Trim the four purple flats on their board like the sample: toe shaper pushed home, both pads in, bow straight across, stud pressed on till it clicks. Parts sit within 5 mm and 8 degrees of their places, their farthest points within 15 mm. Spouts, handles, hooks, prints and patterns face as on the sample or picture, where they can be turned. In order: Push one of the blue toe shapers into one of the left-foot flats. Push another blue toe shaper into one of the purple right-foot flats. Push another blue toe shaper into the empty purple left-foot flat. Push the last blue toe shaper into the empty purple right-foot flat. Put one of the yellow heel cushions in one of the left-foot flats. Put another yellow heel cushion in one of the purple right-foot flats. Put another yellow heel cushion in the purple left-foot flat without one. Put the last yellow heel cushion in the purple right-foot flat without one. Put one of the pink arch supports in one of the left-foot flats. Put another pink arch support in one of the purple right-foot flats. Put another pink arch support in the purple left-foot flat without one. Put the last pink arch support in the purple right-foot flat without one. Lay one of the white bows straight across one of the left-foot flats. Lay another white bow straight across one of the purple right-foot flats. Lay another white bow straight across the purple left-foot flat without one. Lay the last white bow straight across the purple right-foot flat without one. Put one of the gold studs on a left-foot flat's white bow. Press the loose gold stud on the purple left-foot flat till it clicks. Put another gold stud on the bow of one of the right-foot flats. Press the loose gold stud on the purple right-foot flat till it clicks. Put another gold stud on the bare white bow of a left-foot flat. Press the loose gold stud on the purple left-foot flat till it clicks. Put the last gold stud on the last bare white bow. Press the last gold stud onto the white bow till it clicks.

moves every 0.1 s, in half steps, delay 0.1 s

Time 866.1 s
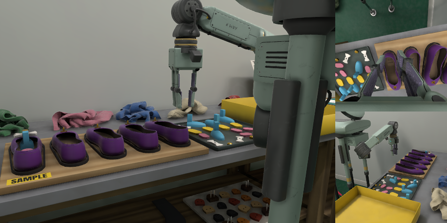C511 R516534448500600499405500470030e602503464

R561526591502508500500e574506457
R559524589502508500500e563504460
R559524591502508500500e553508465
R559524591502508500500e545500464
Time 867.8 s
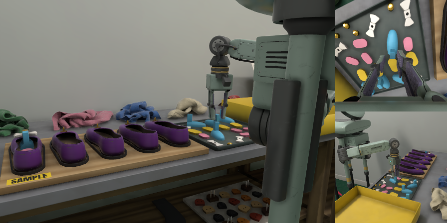C511 R547553496500600500401500484030e623508450

R494510501
R494514501
R494516499
R496522498
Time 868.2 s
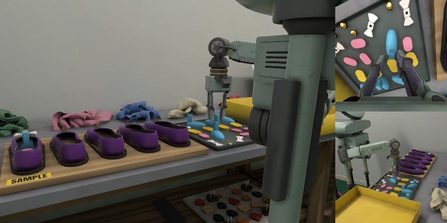C511 R546556496500600500401500484030e623509451

R500526500
R502524500
R500516500500500500480
R500508500
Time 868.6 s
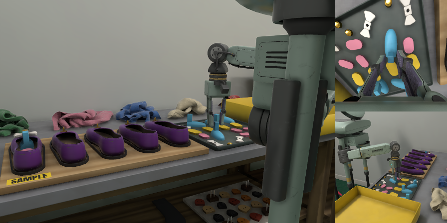C511 R546560496500600500401500484030e623511452

R500504500
R500502500
hold
hold
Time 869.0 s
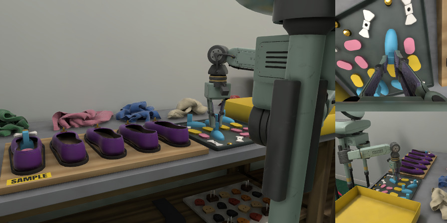C511 R546561496500600500401500484015e623511452

hold
hold
R500484500
R496468498500502500500
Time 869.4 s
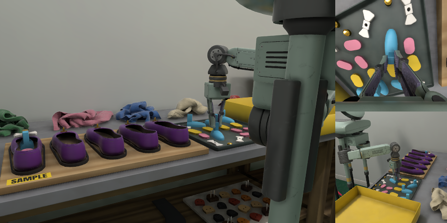C511 R545561496500600500401500484015e623511452

R483454492500512500500
R468452485500522500500
R456458480500532500500
R450466477500538500500
